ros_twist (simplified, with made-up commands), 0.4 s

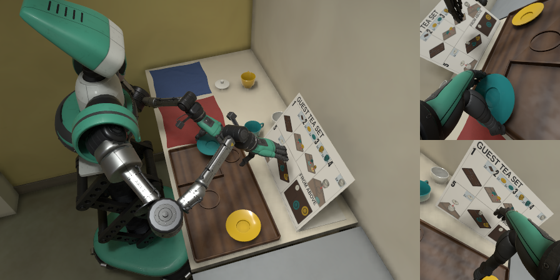R 519 -263 171, 1 0 -100, 100 0 1, 96, tips 15 -28 114, 21 122 114, 4 122 115, -12 123 111, -29 119 91. L 387 -44 59, -1 1 -100, -76 65 1, 96, tips 15 21 118, 21 -114 120, 4 -109 123, -12 -106 122, -28 -103 103. Base. Camera 191 -958 1142, 13 65 -75, 96 -26 -5

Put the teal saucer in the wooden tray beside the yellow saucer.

right_twist: {linear: {x: 0.000, y: 0.000, z: 0.000}, angular: {x: 0.00, y: 0.00, z: 0.00}}
right_gripper: {position: 0.096}
right_thumb: {thumb_x: 0.000, thumb_y: 0.000, thumb_z: 0.000}
right_index: {index_x: 0.000, index_y: 0.000, index_z: 0.000}
right_middle: {middle_x: 0.000, middle_y: 0.000, middle_z: 0.000}
right_ring: {ring_x: 0.000, ring_y: 0.000, ring_z: 0.000}
right_little: {little_x: 0.000, little_y: 0.000, little_z: 0.000}
left_twist: {linear: {x: -0.074, y: -0.224, z: -0.003}, angular: {x: 0.00, y: 0.00, z: -0.35}}
left_gripper: {position: 0.096}
left_thumb: {thumb_x: 0.000, thumb_y: 0.000, thumb_z: 0.000}
left_index: {index_x: -0.001, index_y: -0.004, index_z: 0.000}
left_middle: {middle_x: 0.000, middle_y: 0.000, middle_z: 0.000}
left_ring: {ring_x: 0.000, ring_y: 0.000, ring_z: 0.000}
left_little: {little_x: 0.000, little_y: 0.000, little_z: 0.000}
cmd_vel: {linear: {x: 0.000, y: 0.000}, angular: {z: 0.000}}
